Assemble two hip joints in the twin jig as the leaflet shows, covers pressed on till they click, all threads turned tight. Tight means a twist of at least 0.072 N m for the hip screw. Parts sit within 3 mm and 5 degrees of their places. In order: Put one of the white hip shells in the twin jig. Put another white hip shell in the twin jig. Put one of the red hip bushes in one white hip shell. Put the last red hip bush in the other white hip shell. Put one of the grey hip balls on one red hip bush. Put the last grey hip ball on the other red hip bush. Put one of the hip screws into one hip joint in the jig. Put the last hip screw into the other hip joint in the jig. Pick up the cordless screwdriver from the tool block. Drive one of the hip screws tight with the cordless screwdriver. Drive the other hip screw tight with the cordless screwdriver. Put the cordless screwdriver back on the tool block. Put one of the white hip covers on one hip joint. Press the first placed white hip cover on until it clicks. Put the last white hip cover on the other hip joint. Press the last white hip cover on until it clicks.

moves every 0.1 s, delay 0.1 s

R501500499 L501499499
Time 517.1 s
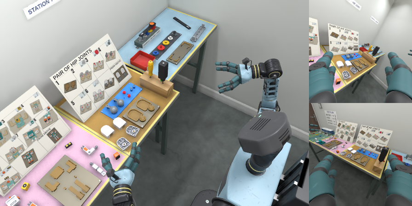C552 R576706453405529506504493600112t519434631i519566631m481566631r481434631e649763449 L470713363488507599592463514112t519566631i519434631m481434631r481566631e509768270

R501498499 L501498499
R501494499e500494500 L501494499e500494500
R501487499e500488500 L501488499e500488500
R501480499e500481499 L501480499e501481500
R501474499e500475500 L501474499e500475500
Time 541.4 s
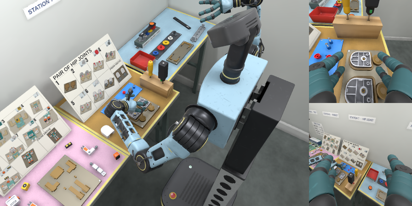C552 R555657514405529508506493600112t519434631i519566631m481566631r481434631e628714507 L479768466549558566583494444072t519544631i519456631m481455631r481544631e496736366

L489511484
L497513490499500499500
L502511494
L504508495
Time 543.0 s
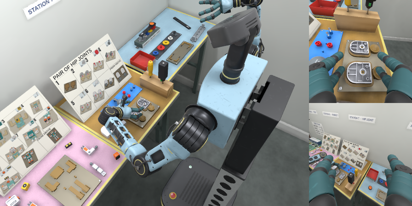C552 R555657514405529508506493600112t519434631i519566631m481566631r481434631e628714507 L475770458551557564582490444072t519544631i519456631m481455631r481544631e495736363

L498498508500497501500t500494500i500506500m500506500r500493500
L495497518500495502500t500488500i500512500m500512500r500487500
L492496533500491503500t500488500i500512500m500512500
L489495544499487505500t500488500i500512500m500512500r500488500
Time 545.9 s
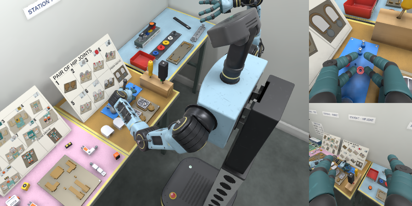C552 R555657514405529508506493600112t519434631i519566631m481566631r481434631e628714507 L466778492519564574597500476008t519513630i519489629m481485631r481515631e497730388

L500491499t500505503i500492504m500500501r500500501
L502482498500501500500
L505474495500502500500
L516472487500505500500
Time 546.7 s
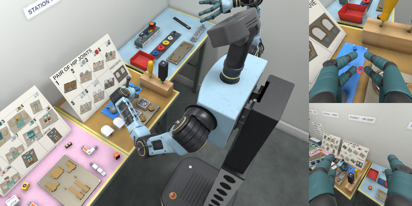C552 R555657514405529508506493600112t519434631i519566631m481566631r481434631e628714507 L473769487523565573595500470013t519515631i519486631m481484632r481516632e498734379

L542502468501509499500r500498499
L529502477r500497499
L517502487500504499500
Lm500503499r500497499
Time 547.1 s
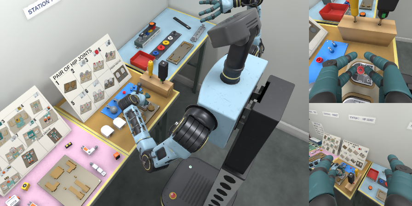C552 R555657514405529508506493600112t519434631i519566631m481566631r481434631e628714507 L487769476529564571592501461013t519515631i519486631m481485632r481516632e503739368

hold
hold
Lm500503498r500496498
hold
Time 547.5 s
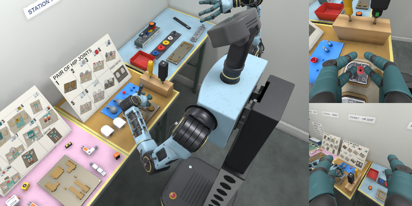C552 R555657514405529508506493600112t519434631i519566631m481566631r481434631e628714507 L489769475531564570592500460013t519515631i519486631m481485632r481516632e504740366

L500502499
L499504499m500504499
L499506499
L500507498
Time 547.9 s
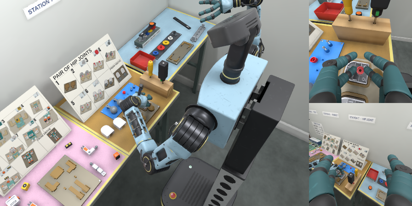C552 R555657514405529508506493600112t519434631i519566631m481566631r481434631e628714507 L489770475531564570591500460013t519515631i519486631m481484631r481515631e504740367

L500506498
L501505499t500504500i500495500m500500499r500501499
L500503499m500499499r500502499
Lm500498499
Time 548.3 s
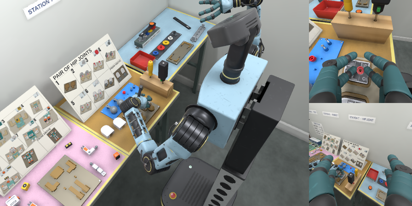C552 R555657514405529508506493600112t519434631i519566631m481566631r481434631e628714507 L489772475531564570591500460015t519516632i519485631m481484631r481515631e504740367

Lr500502500
Lm500498500
Lm500498501r500502501
hold
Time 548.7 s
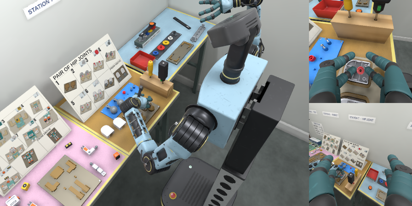C552 R555657514405529508506493600112t519434631i519566631m481566631r481434631e628714507 L489772475531564570591500460022t519519632i519481631m481482631r481518631e504740367

hold
L501494499
L500488499500499500500t500503499i500498500m500497500r500503500
L496484502500494500500
L490484506500488500500t500502500i500498500m500498500
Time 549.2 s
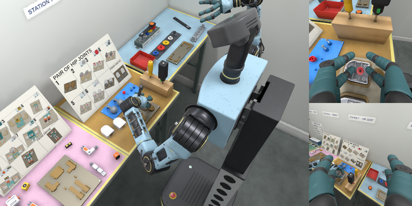C552 R555657514405529508506493600112t519434631i519566631m481566631r481434631e628714507 L489770475531564570592500460024t519520631i519480631m481480631r481520631e504740367

L482490513500482500500
L475497518500478500500
L471502522501476500500
L468504523501475501500
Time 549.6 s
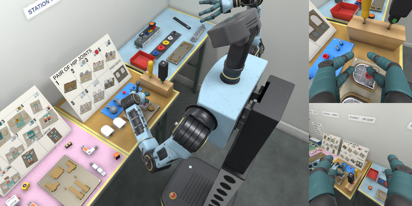C552 R555657514405529508506493600112t519434631i519566631m481566631r481434631e628714507 L483768479517565574598499478027t519521631i519479631m481479631r481522631e505740368

L468505523501474501500
L468505523500474501500
L469505523500474500500
L468505524500474500500
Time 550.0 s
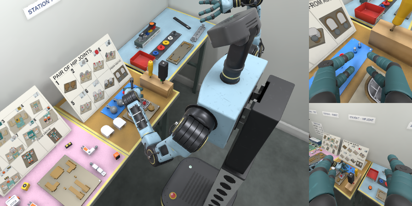C552 R555657514405529508506493600112t519434631i519566631m481566631r481434631e628714507 L472770487496564576600500506027t519521631i519479631m481479631r481522631e508740376

L469505524500474501500
L470504523500475501500e507489535
L475504519500479501500e503488529
L481502514500483501500e499489523
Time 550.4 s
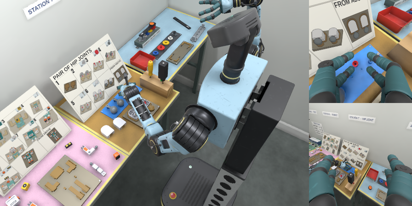C552 R555657514405529508506493600112t519434631i519566631m481566631r481434631e628714507 L461772495475565572594499533027t519521631i519479631m481479631r481522631e510737386

L489500508
L495500503
hold
hold
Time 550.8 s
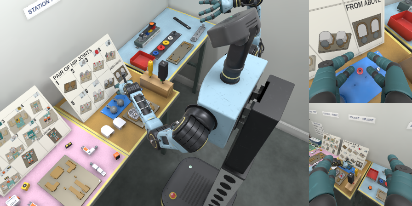C552 R555657514405529508506493600112t519434631i519566631m481566631r481434631e628714507 L457772498467564569590500543027t519521631i519479631m481479631r481522631e510735392

hold
L500505499
L499510500
L499514500
L499514499t500494500i500505500m500505500r500495500
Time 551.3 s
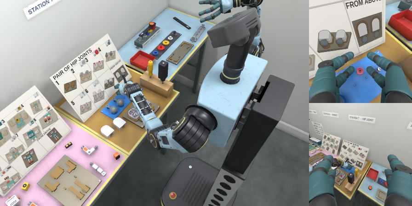C552 R555657514405529508506493600112t519434631i519566631m481566631r481434631e628714507 L457774498466564569590500544027t519521631i519479631m481479631r481522631e510735392

L500511499
L500507498t500494500m500505500
Lt500499500i500501500m500501500r500499500
Lt500496498i500506498m500506498r500494498
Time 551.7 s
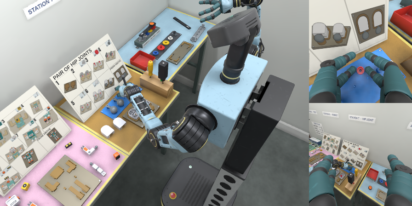C552 R555657514405529508506493600112t519434631i519566631m481566631r481434631e628714507 L457778499466564569590500544017t519516631i519483631m481483631r481518631e510734393

Lt500499500i500502500m500502500r500497500
Lt500496498i500505498m500506498r500495498
L501499499t500493498i500509497m500511496r500490496
Lt500501500i500500501m500501500r500499500
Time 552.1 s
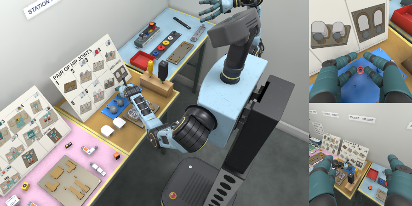C552 R555657514405529508506493600112t519434631i519566631m481566631r481434631e628714507 L457778498466564569590500544011t519513630i519486630m481485631r481516631e510734393

L501496499t500504502i500497502r500499501
L500490499t500505502
L500482497500502500500
L501474495500507500500m500502500
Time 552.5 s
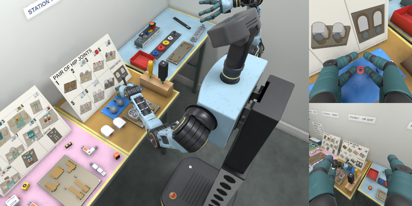C552 R555657514405529508506493600112t519434631i519566631m481566631r481434631e628714507 L457777499466564569590500544011t519514631i519487631m481484631r481516631e510734393

L505472487500513500500
L510478475500519500500r500497500
L516486464500523500500
L520494457501526500500m500503499r500497499
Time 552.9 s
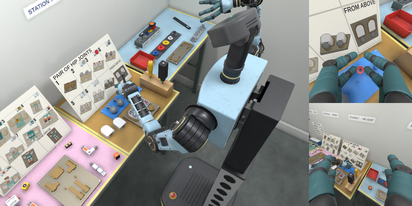C552 R555657514405529508506493600112t519434631i519566631m481566631r481434631e628714507 L458769495474565572594500534013t519514631i519485631m481484632r481516632e508736388

L523498454501527500500
L524500453501527499500
L524501452500527499500r500497499e485501453
L523502452500527499500m500504499
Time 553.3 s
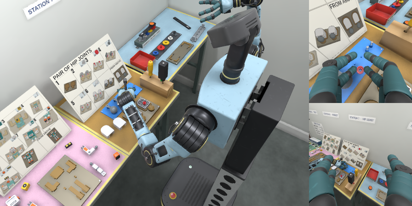C552 R555657514405529508506493600112t519434631i519566631m481566631r481434631e628714507 L465768482494564576600501507013t519514631i519485631m481484632r481515632e504739372

L523502452500527500500r500497499
L522502453500527499500
L520501457500525499500
L517501465500520499500m500504498r500496498
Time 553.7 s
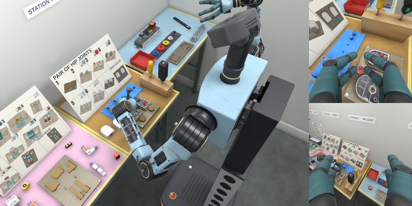C552 R555657514405529508506493600112t519434631i519566631m481566631r481434631e628714507 L473769467516565575598501478013t519514631i519485631m481485632r481515632e500739359

L512500475500514499500
hold
hold
L501500497500502500500
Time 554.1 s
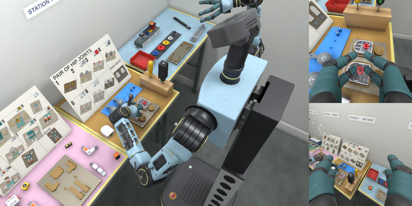C552 R555657514405529508506493600112t519434631i519566631m481566631r481434631e628714507 L477769458530564571592500461013t519514631i519485631m481485631r481515631e499738352

Lm500505499
Lr500496499
hold
L500503499
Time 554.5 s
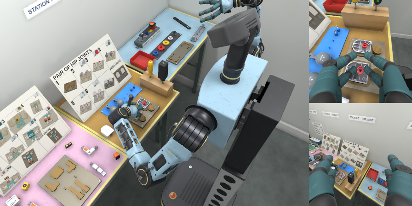C552 R555657514405529508506493600112t519434631i519566631m481566631r481434631e628714507 L478769457531564570591500460013t519514631i519485631m481485631r481515631e499737352

L500506499m500505498r500495499
L501508499
L501507499
L501506499r500495498
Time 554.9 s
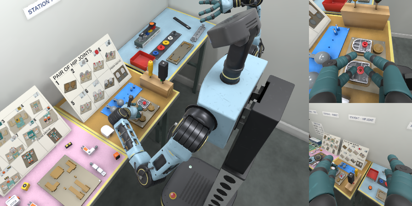C552 R555657514405529508506493600112t519434631i519566631m481566631r481434631e628714507 L477770457531565570591500459013t519514631i519485631m481485631r481515631e499738352

L500505499t500505500i500496500m500500498r500499498
L500504499m500499498r500500498
Li500496500m500499499r500501499
Lm500499500
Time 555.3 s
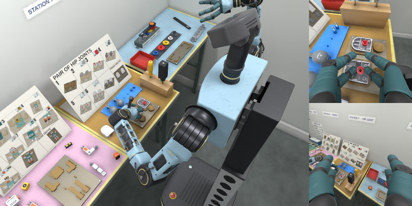C552 R555657514405529508506493600112t519434631i519566631m481566631r481434631e628714507 L477772457531564570591500459019t519518631i519483631m481484630r481516630e499738353

Lm500499500r500501500
Lm500498501r500502501
Lm500498501
Lr500502501
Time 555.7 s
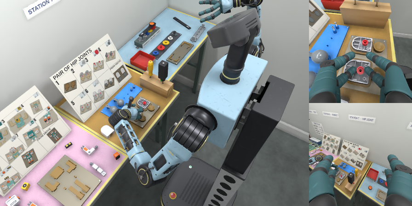C552 R555657514405529508506493600112t519434631i519566631m481566631r481434631e628714507 L477773457531565570591500459022t519519631i519481631m481483630r481517630e499738353

hold
hold
L501494499
L500488499500499500500
L496483500501495500500
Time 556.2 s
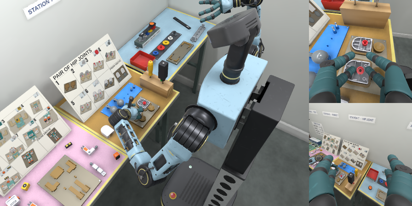C552 R555657514405529508506493600112t519434631i519566631m481566631r481434631e628714507 L478772457531565570591500460022t519519631i519481631m481482631r481519631e499738353

L491481501501490499500t500506500i500494500m500494500r500506500
L482484503502485499500t500513500i500487500m500486500r500514500
L473488505503481499500
L467493507503478500500m500491500
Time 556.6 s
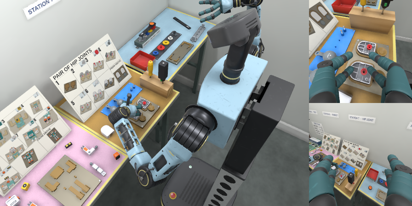C552 R555657514405529508506493600112t519434631i519566631m481566631r481434631e628714507 L474767458523564574595500470038t519528631i519474631m481474631r481526631e499738352

L465494508503477500500
L464495508503476500500r500501500
L464495508503476500500
L463495508503476500500
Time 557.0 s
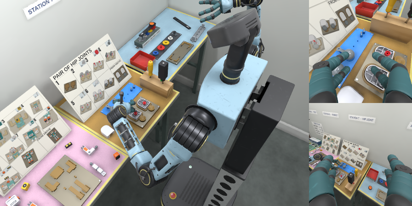C552 R555657514405529508506493600112t519434631i519566631m481566631r481434631e628714507 L462765461504561579600500495048t519532631i519468631m481468631r481532631e501739353

L464495508503476501500
L466498507503476501500
L470502506503477501500
L479508504502481501500
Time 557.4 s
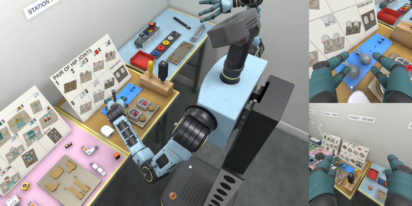C552 R555657514405529508506493600112t519434631i519566631m481566631r481434631e628714507 L450764464484559579598500520048t519532631i519468631m481468631r481532631e503740358

L488513503502485501500
L495512501
L498508499
hold
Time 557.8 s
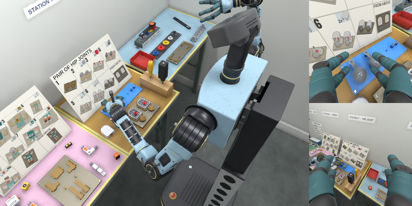C552 R555657514405529508506493600112t519434631i519566631m481566631r481434631e628714507 L445767465471557577594500535048t519532631i519468631m481468631r481532631e507742362

hold
hold
hold
L500507499
L500515498
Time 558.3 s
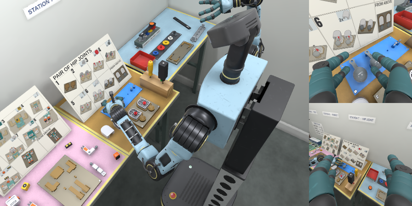C552 R555657514405529508506493600112t519434631i519566631m481566631r481434631e628714507 L445768465471557577593500536048t519532631i519468631m481468631r481532631e507742362

L500520498
L500520498t500495500i500505500m500505500r500495500
L501515498
L501510498t500495500i500505500m500505500r500495500
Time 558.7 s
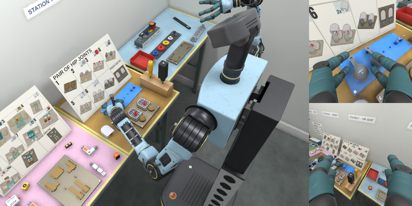C552 R555657514405529508506493600112t519434631i519566631m481566631r481434631e628714507 L445774465471557577593500536044t519530631i519470631m481470631r481530631e508742362

Lt500495500i500505500m500505500r500495500
Lt500496499i500506499m500506499r500494499
L500500499t500492498i500513497m500513497r500487497
Lt500489496i500518494m500519494r500481494
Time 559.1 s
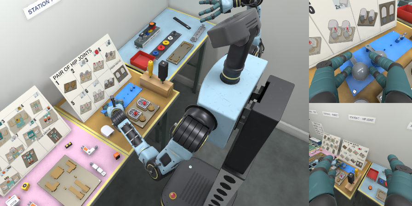C552 R555657514405529508506493600112t519434631i519566631m481566631r481434631e628714507 L445776465471557577593500536032t519524631i519476631m481474631r481526631e508742362

Lt500501501i500498501m500502500r500498500
Li500492502
L500494499
L500485499m500503500
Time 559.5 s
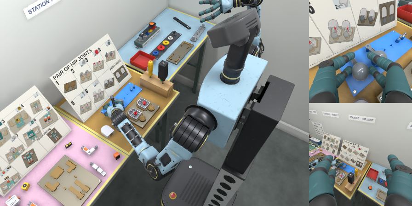C552 R555657514405529508506493600112t519434631i519566631m481566631r481434631e628714507 L445776465471557577593500536028t519523631i519479631m481474631r481526631e508742362

L503474499r500497499
L508465499m500504500
L522467500r500496499
L540478502m500505499
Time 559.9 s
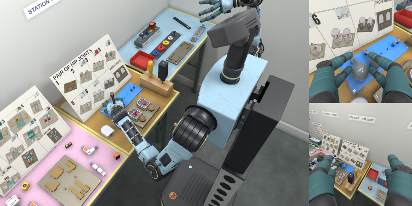C552 R555657514405529508506493600112t519434631i519566631m481566631r481434631e628714507 L447768465470557577593500536032t519524631i519476631m481474632r481526631e508742362

L556491503r500495499
L566501504
L569505504m500505499
L570508504e548504492
